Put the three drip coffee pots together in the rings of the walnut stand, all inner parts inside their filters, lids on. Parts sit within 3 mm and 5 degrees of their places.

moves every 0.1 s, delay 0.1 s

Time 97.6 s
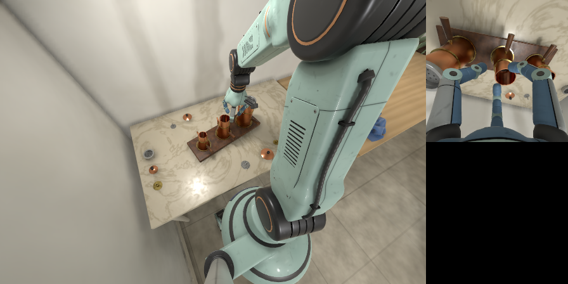C559 R523627360500600500404500472042t500473647i526515646m474515646e534510293

R549503493500500500500t500504500i496498500m504498500
R549505492i496498500m503498500
R548508491t500507498i493496498m506497498
R547511492t500501500i498499500m502499500
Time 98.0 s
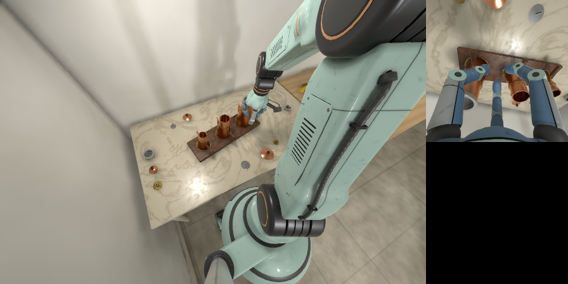C559 R545628356500600500404500472029t500478647i520512646m480512646e540508291

R548515493t500499500
R546517494
R545520493
R542524493
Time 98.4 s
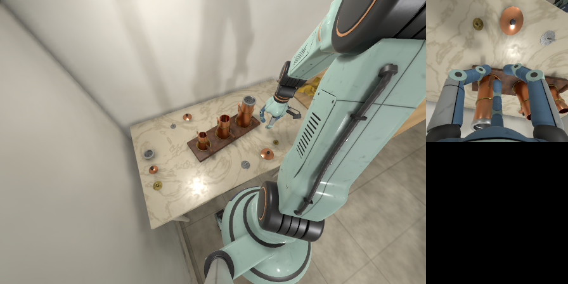C559 R565635353500600500404500472027t500478646i519511646m482511646e547510294

R540529493
R535533494
R529535496
R521533497
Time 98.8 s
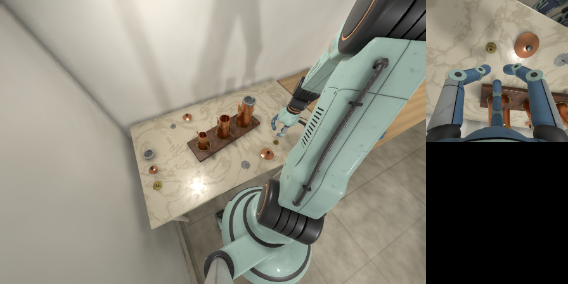C559 R582648351500600500404500472027t500478646i519511646m482511646e557515302

R513528498
R506518499
R502511500
R500505500
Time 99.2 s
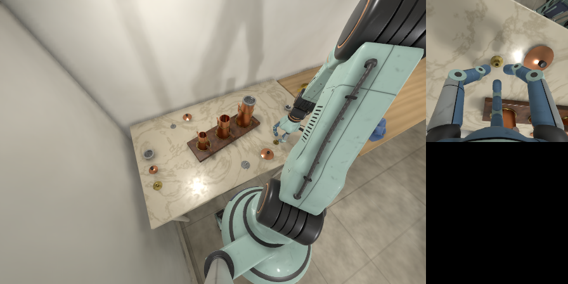C559 R587659350500600500404500472027t500478646i519511646m482511646e564522310

hold
hold
hold
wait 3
R500510500
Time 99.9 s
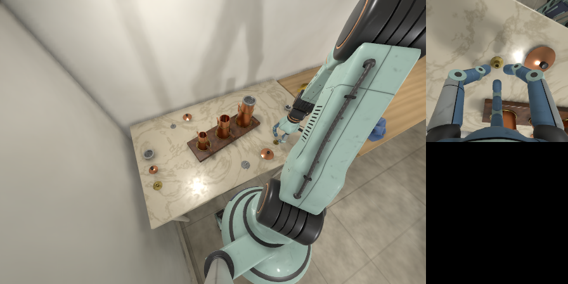C559 R587660350501600500404500472027t500478646i519511646m482511646e564522311

R500520500
R500521500
R501517500
R500510500
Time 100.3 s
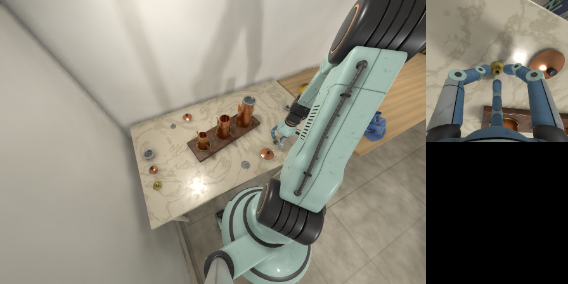C559 R587667350500600499404500472027t500478646i519511646m482511646e566526315

R500504500
hold
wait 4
Rt500505500i496498500m503498500
hold
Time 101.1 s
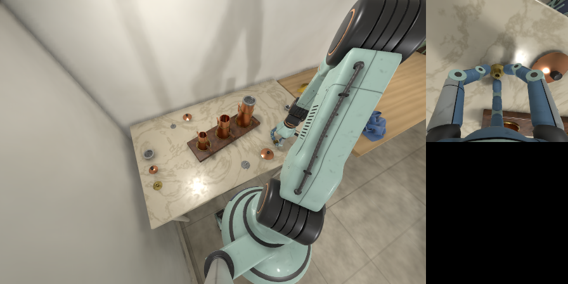C559 R587669350501600500404500472027t500478646i519511646m482511646e567528316

Rt500505500i496498500m503498500
Rt500505500i496497500m504498500
Rt500504500i496497500m503498500
Rt500505500i496497500m504498500
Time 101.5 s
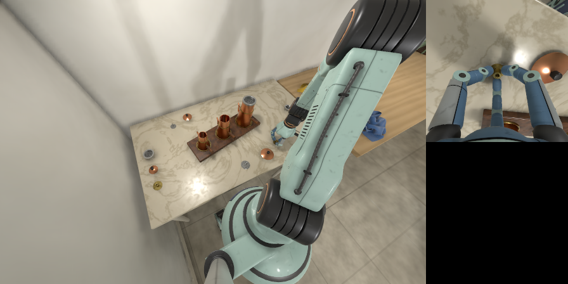C559 R587669350501600500404500472017t500485646i514509647m485509646e567528316

Rt500505500i498499500m501499500
Rt500502499i496498498m503498499
Rt500505497i492495495m507496496
Rt500507495i488493493m512493493
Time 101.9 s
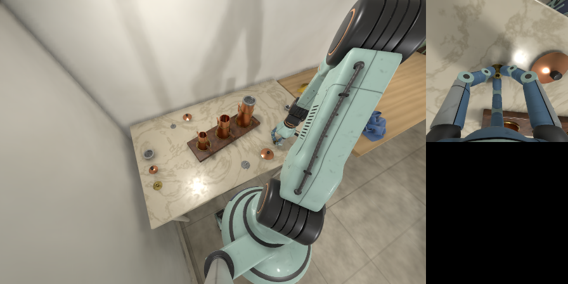C559 R587669350501600500404500472012t500488647i513508647m486508647e567528316

Ri490494494m511494494
hold
R496494499
R489484496
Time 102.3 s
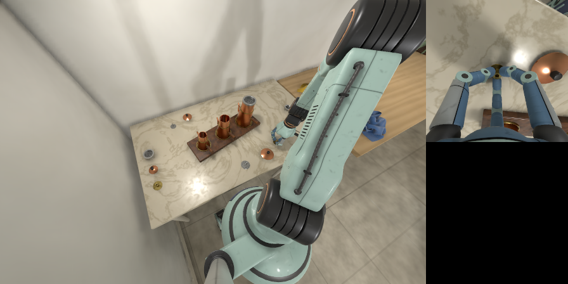C559 R587669350501600500404500472010t500488646i511507646m487507646e567528317

R479477492
R467475487
R458474486
R455475486
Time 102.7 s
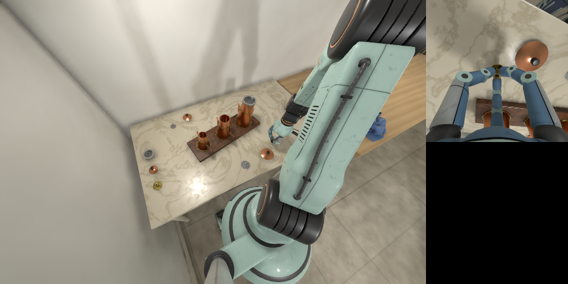C559 R580661347501600500404501472010t500488646i511507646m487507646e559520309

R454477487
R452478488
R451478490
R450479492
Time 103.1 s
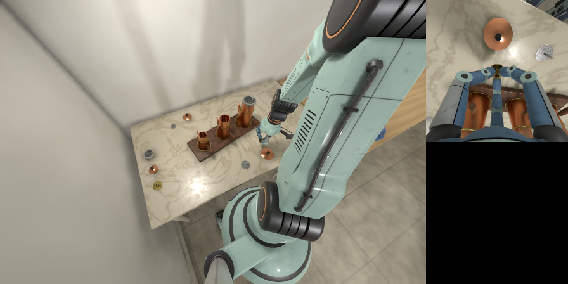C559 R561651341501600500404501472010t500488646i511507646m487507646e547511298

R450481493
R450482495
R449484498
R447485501
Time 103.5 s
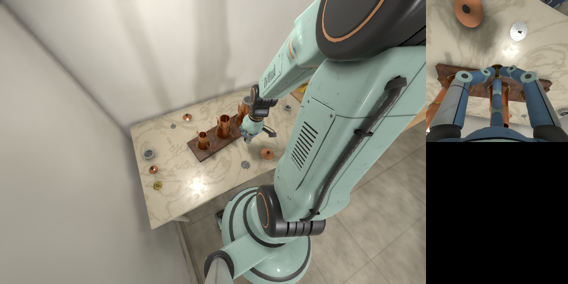C559 R536641337501600500404501472010t500488646i511507646m487507646e538507287

R448486504
R447487506
R447490508
R447492511
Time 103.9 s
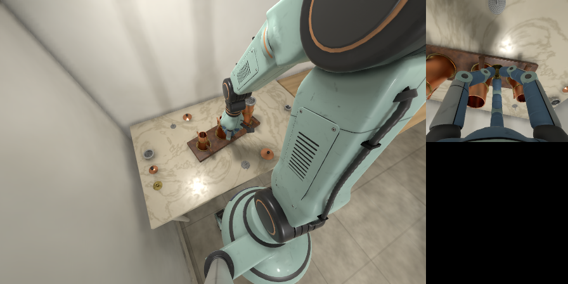C559 R516635337501600500404501472010t500488646i511507646m487507646e532506283

R448494514
R448497516
R448499519
R450502521
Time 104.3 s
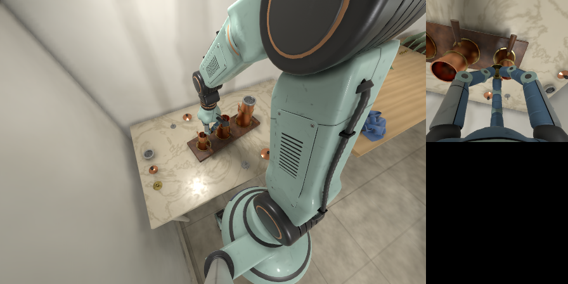C559 R490632343501600500404501472010t500488646i511507646m487507646e524510289

R451506523
R452509524
R455512526
R456515528
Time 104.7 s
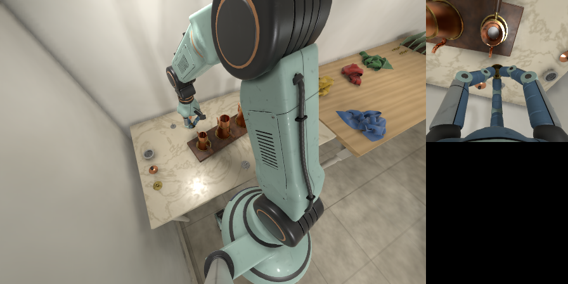C559 R468634352501600499404501472010t500488646i511507646m487507646e512518299

R459519528
R461523529i492494495m511494494
R463526529
R466530529
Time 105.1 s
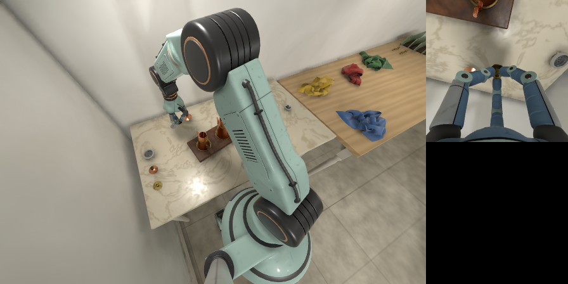C559 R450642364501600499404500472010t500488646i511507646m487507646e499533310

R472529525
R478526520
R486519513
R495513506
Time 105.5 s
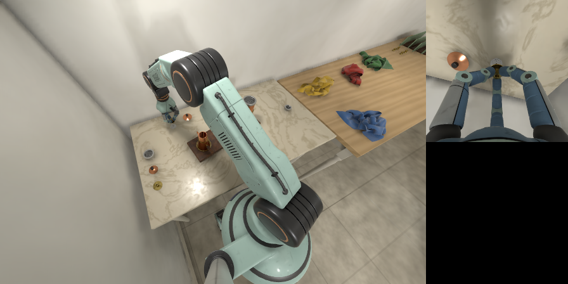C559 R437654375500600499404500472010t500488646i512506646m488507646e489551318

R500507502
R500503501
R500501500
hold
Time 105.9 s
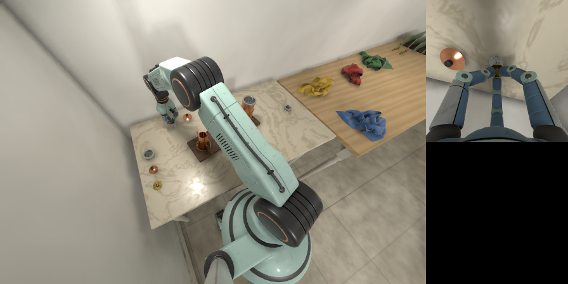C559 R435658376500600500404500472010t500488646i512506646m488507646e488555320

hold
hold
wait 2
R500505501
R500510502
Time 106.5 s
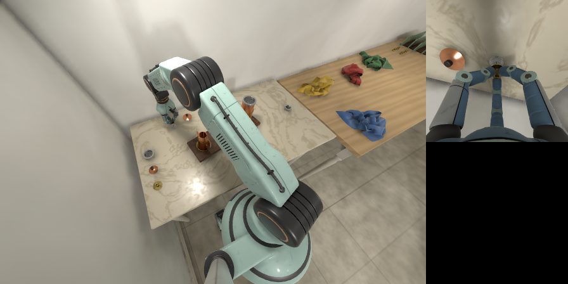C559 R435658376500600500404500472010t500488646i512506646m488507646e488555320

R500511502
R500510501
R500512500
R500513500
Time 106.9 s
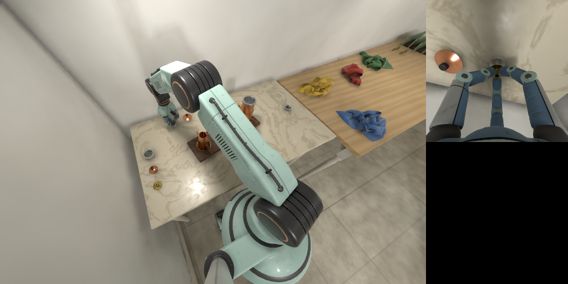C559 R435663377500600500404500472010t500488646i512506646m488507646e487558321

R500514500
R500513500
R500507500
hold
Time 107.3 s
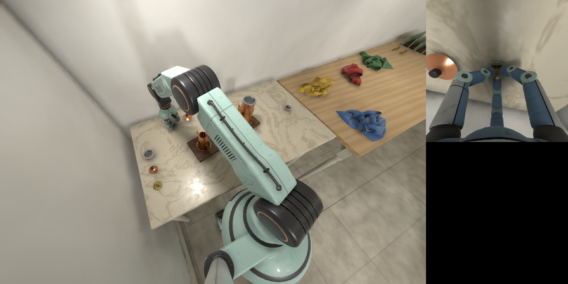C559 R435669377500600500404500472010t500488646i512506646m488507646e486561322

hold
R500501500t500506498i493497497m508495496
Rt500502499i498499499m503498499
Rt500499500i501500500m499501500
Rt500497500i503501500m497502500
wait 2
R500499500t500498500i501501500
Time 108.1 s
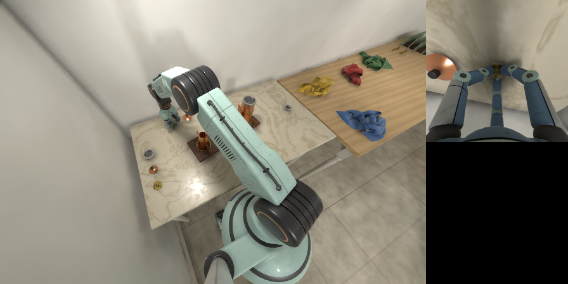C559 R435669377500600500404500472016t500485646i514507646m485509646e486562322

R500494500t500498500i501501500
R500490500t500498500i501501500
R500493500
hold
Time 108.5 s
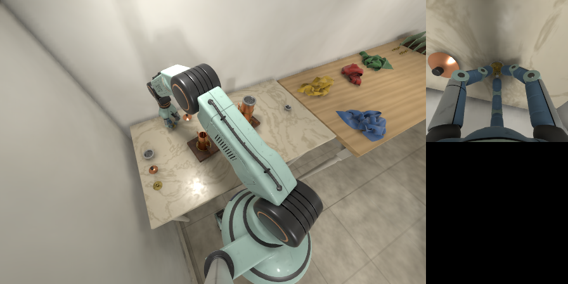C559 R435667377500600500404500472019t500482646i515508646m484509646e486560322

Rm500500501
Ri500501501
Rt500504500i496499500m503498500
Ri496498500m505497500
Rt500504500i496497500
Rt500504500i496497500m504497500
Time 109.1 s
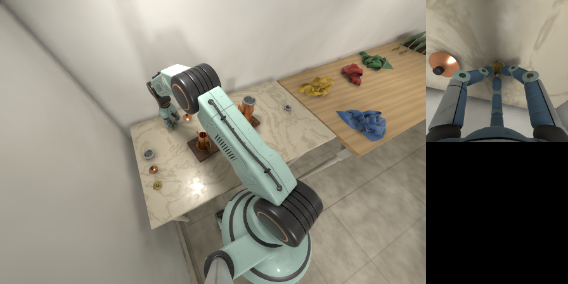C559 R435666377500600500404500472014t500485646i513508646m487508647e486560321

Rt500504500i496498500m505497500
Rt500504500i495498500m505497500
Rt500504500i495498500m503499500
R500500500t500504500i500500499m500500499
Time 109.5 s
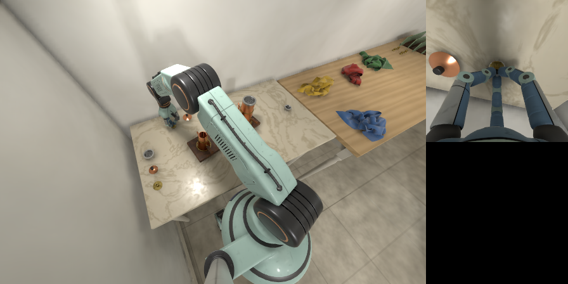C559 R435666377500600500404500472005t500490646i509505647m491505647e486560321

Rt500501499i497498498m505497497
Rt500504497i493495495m510495495
Rt500505496i490494494m511494494
Ri491495495m509495495
R501498500
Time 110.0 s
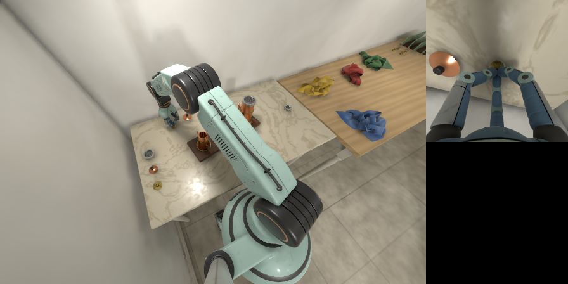C559 R435666377500600500404500472002t500491646i509504646m492504647e486560321

R503490498
R507480494
R515472488
R523468483
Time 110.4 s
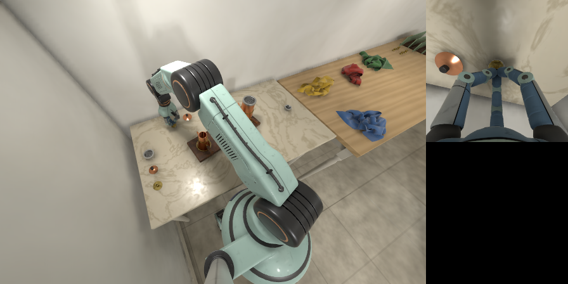C559 R437662376500600500404500472002t500491646i508504646m492504647e488555320

R528467480
R530468478
R530470477
R531472476
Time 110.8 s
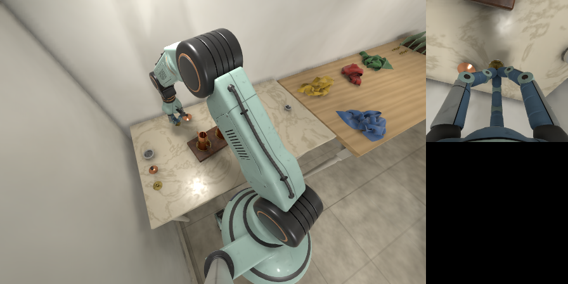C559 R448648367499600500404499472002t500491646i508504646m492504647e497537312

R532473476
R532474476499500499500
R534475474
R535478474
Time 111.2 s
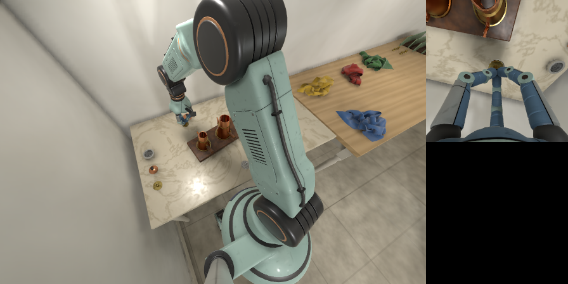C559 R462636357499600500404499472002t500491646i508504646m492504647e508522302

R535482474i490497496
R534486475
R529491478
R522497482
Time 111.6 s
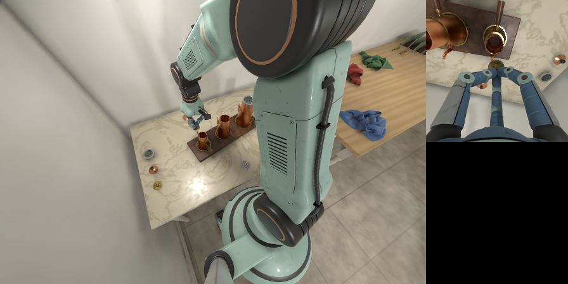C559 R476628347499600500404500472002t500491646i508504647m492504647e519511290

R513503490
R504506498
R500505501
hold
